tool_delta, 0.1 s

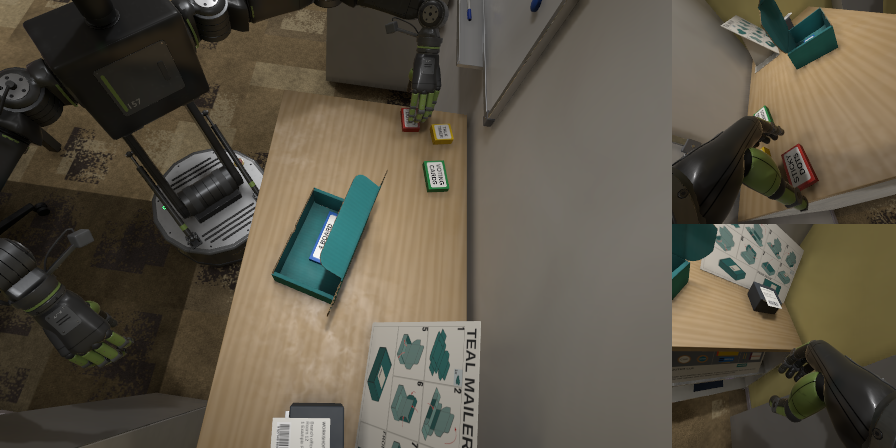R -382 724 64, 6 100 -7, 68 -9 -72, 35, tips 15 21 124, 21 72 125, 4 72 125, -12 72 122, -27 74 109. L 248 816 703, -2 100 -4, 0 4 100, 96, tips 15 9 124, 21 -103 125, 4 -103 125, -13 -104 122, -27 -99 105. Base. Camera 1689, 4 93 37, 100 -4 0

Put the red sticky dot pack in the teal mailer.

R499501501t500500500i500500500m500500500r500501500l500500500 L500499500500500500500t500500500i500500500m500500500r500500500l499497498 B499505493
